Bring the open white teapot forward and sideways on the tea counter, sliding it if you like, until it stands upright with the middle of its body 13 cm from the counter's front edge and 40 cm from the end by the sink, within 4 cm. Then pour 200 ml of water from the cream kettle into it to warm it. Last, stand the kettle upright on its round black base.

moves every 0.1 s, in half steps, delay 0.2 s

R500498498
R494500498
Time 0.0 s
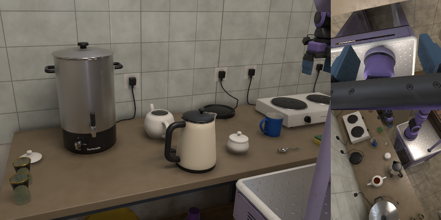C522 R644568526500600501594500534094e649468435

R482502497498498500496
R462504498496494502500
R442506499492492504496
R422510500490490504500
R408512500490488504496
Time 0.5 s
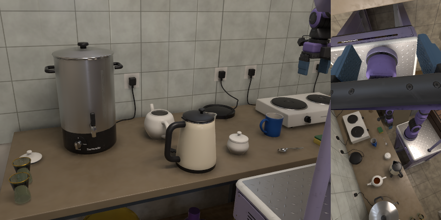C522 R636570526498600498593502537086e648468438

R400512501488486505500
R398512499488486507496
R400514499488486507500
R400512499488488507496
R400512501488488507500
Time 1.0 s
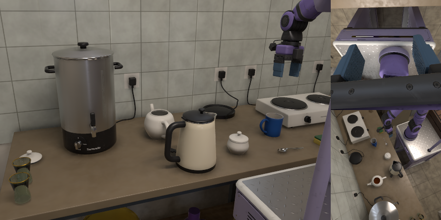C522 R609573527495599487587511548078e644468453

R398512501488486507497
R400514501488486507500
R402514500488486507496
R400512501486486507500
R398512501488488507496
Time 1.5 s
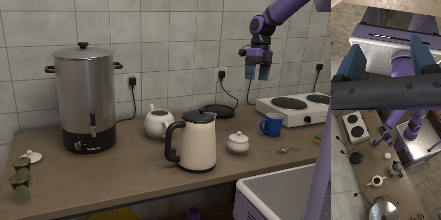C522 R582577528493596475580521557067e635470471

R400512501488488507500
R400512499488486507496
R402512500488486507500
R402512500488488507496
R400512501488488505500
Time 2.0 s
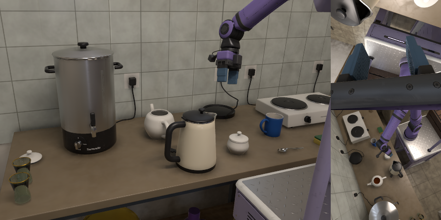C522 R554581528492592463571532563059e622478489

R402512498488486505496
R400514501488486507500
R402514500488488507497
R408512500488488507500
R420508500490490506500
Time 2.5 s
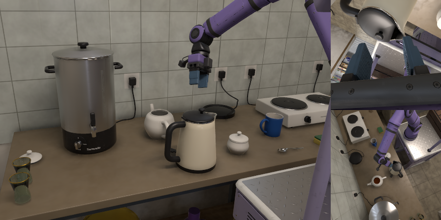C522 R527585529494587451561542567048e606490504

R440506501492492504500
R460504498
R480502499498498502500
hold
hold
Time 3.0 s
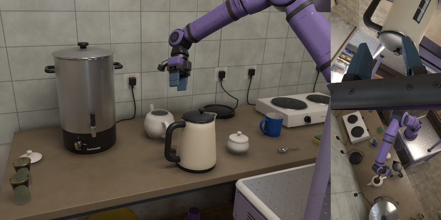C522 R512587530494584446555548569048e596500511

hold
hold
hold
R502496498
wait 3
R502504500502502498500
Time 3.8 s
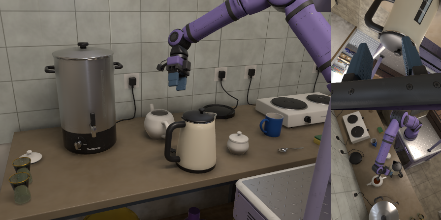C522 R512587530494584446555548568048e596500511

R500514502506506498500
R496526506512512495500
R494536510516518493500
R491548516520522491500
R491556520524526491500
R491558520526526489500
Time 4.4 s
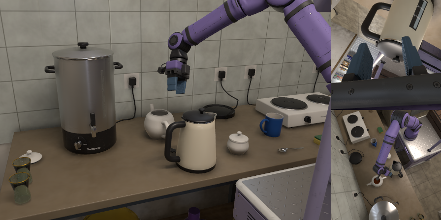C522 R511594532493589454564540566048e593500509

R491556520526526489500
R489554521526528491500
R491554520526528491500
R493552516526526489500
R495548514524526489500
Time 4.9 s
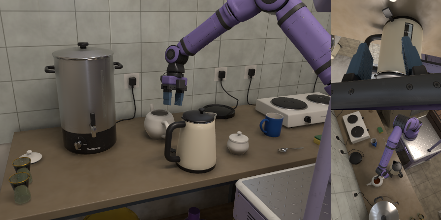C522 R508610538493597477582519554048e583504504

R497540512522524491500
R500532510520520493500
R500520504514514495500
R500512502510508496500
R502504500506504498500
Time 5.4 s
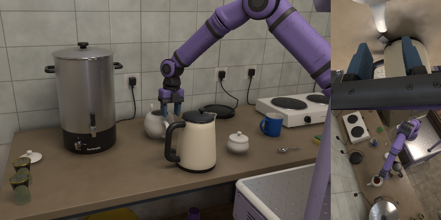C522 R506621542499600497593502537048e574507497

hold
hold
R500498498
hold
hold
R500506500
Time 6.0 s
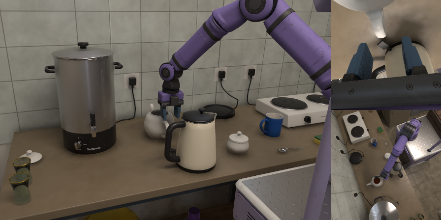C522 R506623542500600500594500534048e572508496

R496518502
R490536502500498500500
R486546505
R488550505500498500500
R492546502
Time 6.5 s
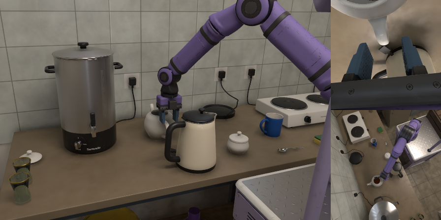C522 R504630543500600500594500535048e569513498

R498540500
R502532498
R502522498
R502512498
R502504498
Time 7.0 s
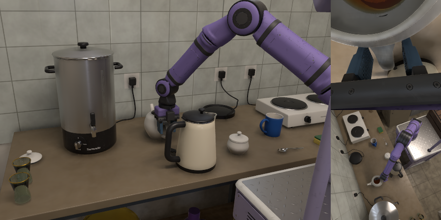C522 R503640544500600500593500536048e565520500

hold
R502498500500500500460
R500498500500500500460
R500498498500500500460
hold
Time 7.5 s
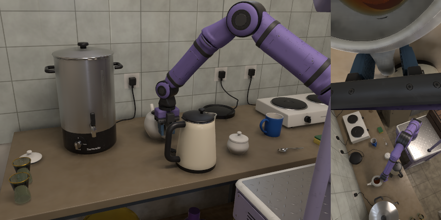C522 R503641544500600500593500536019e565520501

hold
hold
R496498498
R490498498
R480498495
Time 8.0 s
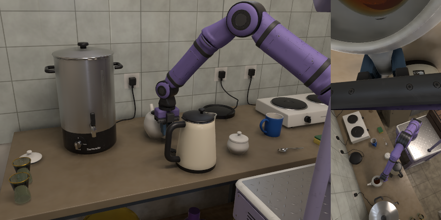C522 R502641544500600500594500535018e565520501

R473498489
R465498482
R461498476
R458498466
R458498454
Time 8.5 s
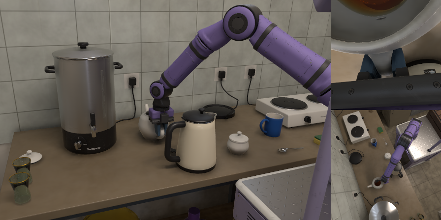C522 R494641541500600500594500535018e561524498

R461498444
R467498435
R475498429
R481498425
R484498423
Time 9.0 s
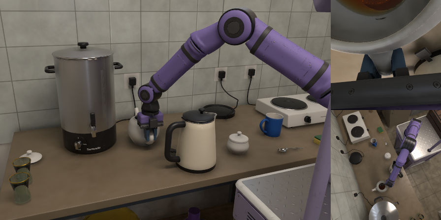C522 R484641526500600500594500535018e555525490

R488498422
R490498422
R491498424
R493498424
R490498422
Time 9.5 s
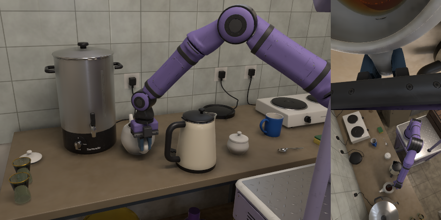C522 R480641505500600500594500535018e553522478

R488498422
R486498423
R486498423
R485498425
R481498427
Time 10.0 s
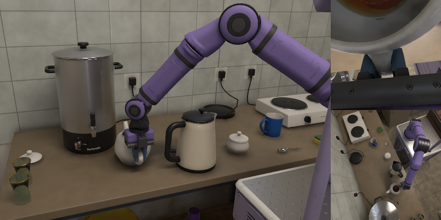C522 R476641485500600500594501535018e550521466

R479498431
R479498437
R482498447
R484498459
R488498464
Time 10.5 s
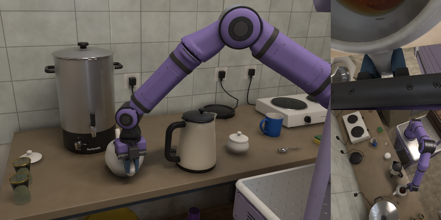C522 R470641468499600500594501535018e548523456

R493498474
R495498482
hold
hold
R502498498
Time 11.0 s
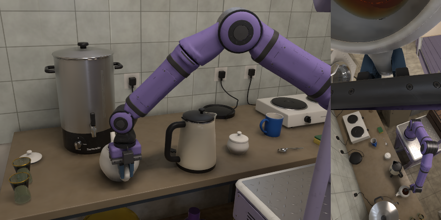C522 R468641462499600500594501535018e547524453

hold
R502498498500498498529
hold
hold
hold
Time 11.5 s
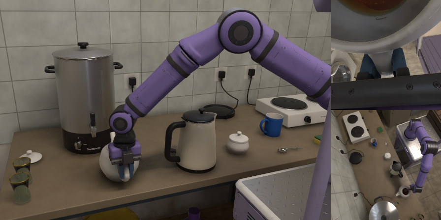C522 R468641462500600500594500535041e546524452

hold
hold
Re501500514
Re504500534
Re504500548
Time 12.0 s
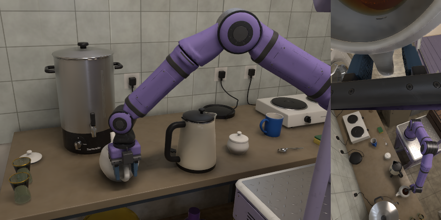C522 R468641462500600500593500535047e546524454

Re504502552
Re504506552
R502496496e504508552
Re504510554
R502494498e504510548
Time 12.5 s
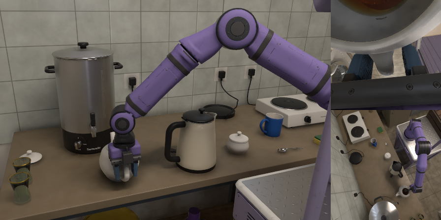C522 R468641462500600500594500535047e547526467

R502486500e505500528
R502474498500498502500
R502460498502498502500
R504450500506500504500
R510442502512500505500
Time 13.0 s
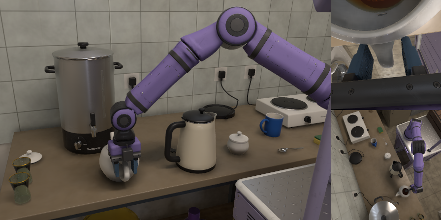C522 R468636462500600501593500536047e550524473

R516442503516498509500
R524448509523498513500
R537458510527498515500
R549470514529496515500
R559478519531496515500
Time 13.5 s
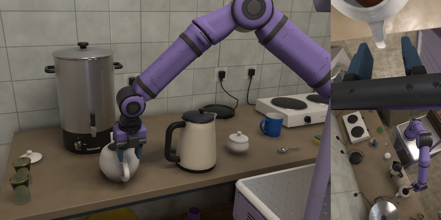C522 R473623464490598518593503537047e558509462

R567482525533498517500e543450428
R573484529533498517500
R578486533531496517500
R578486537531496517500
R574484543531498515500e532482418
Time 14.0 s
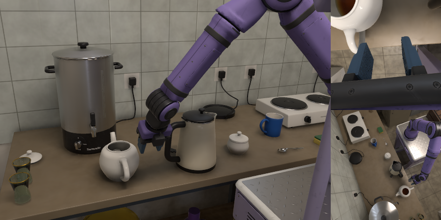C522 R491619471475586544591505541047e570497442

R566482545531498513500e526488451
R554482542527498513500e519490477
R540484532521500511500
R527488523512500507500
R515492513508500504500
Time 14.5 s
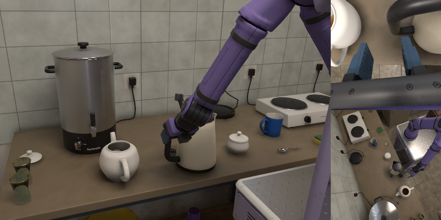C522 R506615482464570562589506544047e576493430

R506496506504500502500
hold
hold
hold
hold
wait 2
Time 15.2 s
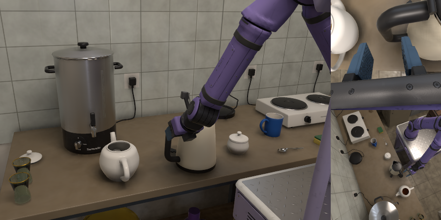C522 R508614484463567564589506545047e577492430

hold
R498504506
R495512514
R487524527
R481532533
R481534533
R483528531e466530510
R485524525e472526507
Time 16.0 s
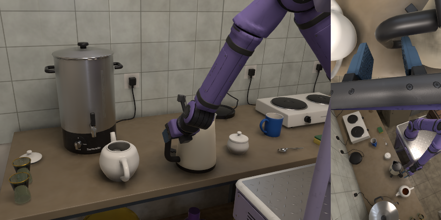C522 R505620490463567565589506545047e569499433

R489522521e476522509
R493514514
R496508508
hold
R502500502
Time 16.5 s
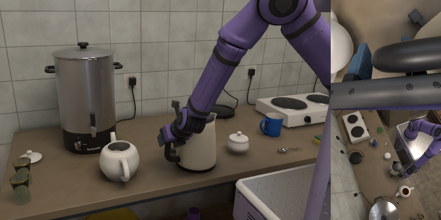C522 R501627496463567565589506545047e563504434

R502498500500498500460
R502498500500498500460
R502498500500500500460
R500498500500500500477
hold
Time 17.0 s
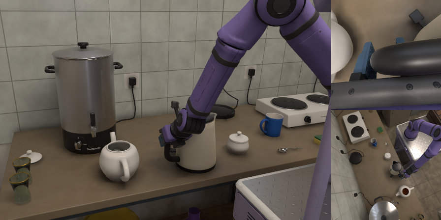C522 R501627496462567564589506545023e563504435

hold
hold
hold
R506492500500500500500
R510486504498500502500
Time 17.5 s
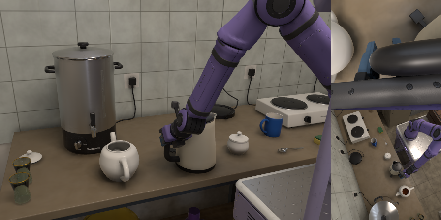C522 R501627496462566565589507545023e563504435

R518474507494500506500e526472533
R526468509494500510500e537460556
R529464511494500510500e544458578
R529458511494500508500e548458592
R525452511496504506500e549462574
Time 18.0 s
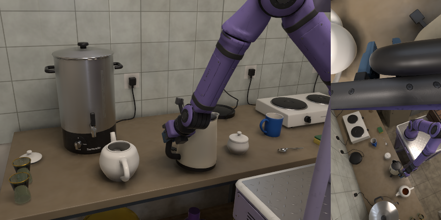C522 R504623498457566561588516545023e570496448

R520452507498504502500e544470542
R514454501504502496500e534476508
R510454502507500488500e525480485
R506464500507498488500e517486479
R504474500506498490500
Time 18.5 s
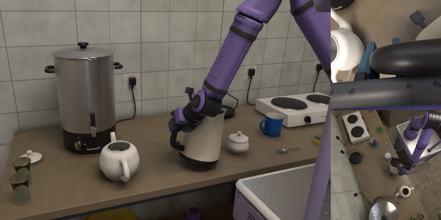C522 R508612500453565560587523544024e581488459

R504482498
hold
R504494498506500492500
R504496500508500490500
R506494500506500490500
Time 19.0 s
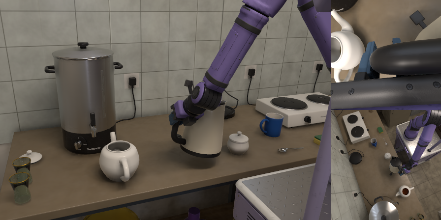C522 R508608500454566560587520545024e583487458

R506494500506500490500
R506494498
hold
hold
hold
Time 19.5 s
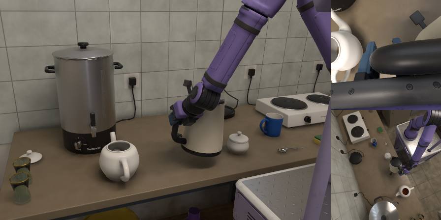C522 R508608500456566561588517545024e583487457

R506494500
R508494500504500492500
hold
hold
hold
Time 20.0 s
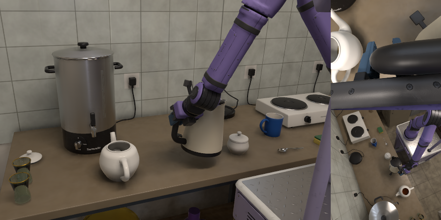C522 R509608500456566561588516545024e583487457

R502492494
R495490488
R489486480506496492500
R483482473504494494500
R474476463504494494500
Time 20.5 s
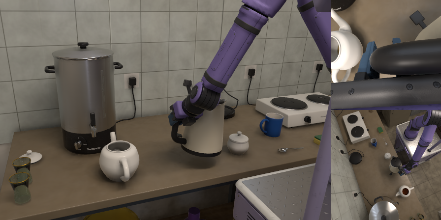C522 R507608499457566561588516545024e583487456

R468472457504494494500
R462468448504490494500
R455466438504488494500
R451466434504486494500
R451466432504486496500
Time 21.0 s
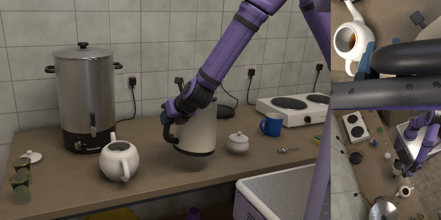C522 R498602488452566557584516551024e584486452

R451464432504484496500e495502476
R453466430506484494500
R453468430506482494500
R453470430504482494500
R453468428504480496500
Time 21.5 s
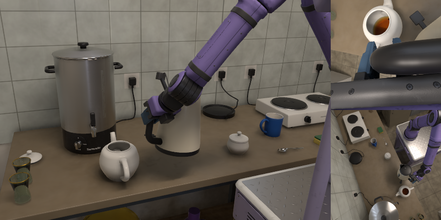C522 R483594469445567550576516563024e582487447

R453470426504480496500
R453470426504480496500
R453472426504478498500
R453474426502476500500
R455474428498476500500
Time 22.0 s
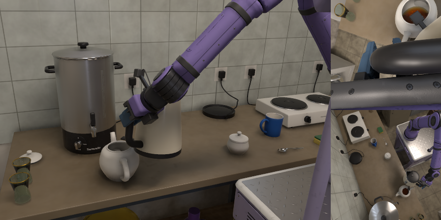C522 R468588450436567538563518575024e579489444

R455476432496476500500
R455482436496476502500
R457488444492476504500
R458492450490476504500
R460502464488480505500e472524501
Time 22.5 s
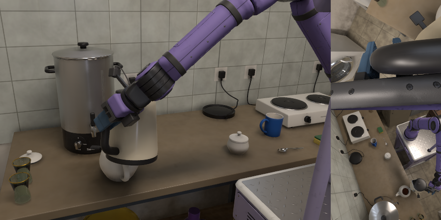C522 R454584432427566516544528586024e573493444

R465512472486484507500e467528518
R473518485484488507500e463534564
R480520499480490505500e461544608
R489518513480494505500e467550622
R495518516480496505500e474556623
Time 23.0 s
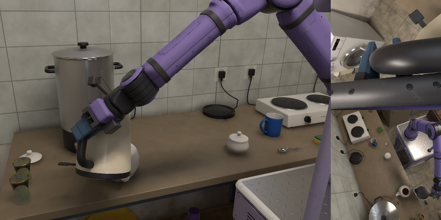C522 R442587423421561491527547584023e564503458

R501508520478498507500e483558619
R507500526478500507500e493560614
R513492527480500505500e503556604
R513486529480500505500e510556596
R513480529478500505500e514560591
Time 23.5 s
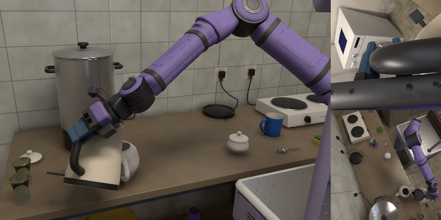C522 R440591429417551476521567571023e559522494

R513478529478500505500e516564587
R513476527480500505500e518566577
R513474527480500505500e517568571
R511474526482500505500e517560559
R509478522484500505500e516550545
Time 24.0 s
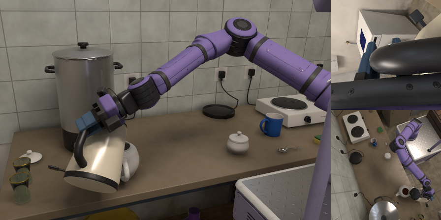C522 R442588437415540466517582555023e563542518

R509480516486500505500e514542535
R509482514488500503500e511534528
R508484508492500502500e509526520
R506488506496500502500e507520514
R504490502e502510506
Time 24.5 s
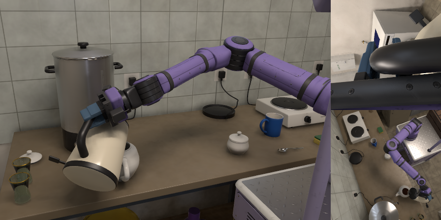C522 R444585442414532461514589543023e566555527

Re502500502
R504492498498500502500e502496500
R504494498498500504500e502496500
R504494500e502494500
Re502490498
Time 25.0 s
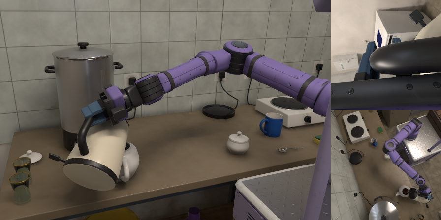C522 R444584443413530461512590541023e566557528

R504490500500500500500e502492498
R504492498498500502500e500496500
Re500498500
Re500494500
Re502492498
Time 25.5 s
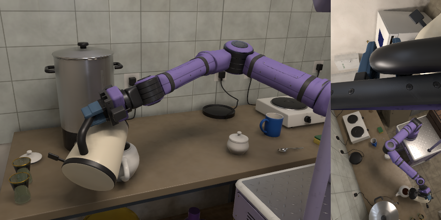C522 R444584443413528461511591540023e566557528

Re500496500
Re500498500
Re500498500
Re500498500
Re500496500
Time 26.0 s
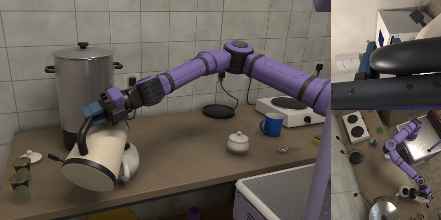C522 R444584443413529461511591540023e566556528

R504492500498500502500e502498500
R504490502e502508504
R506488504496500500500
R508482508492500502500
R509480512490500504500e509546522
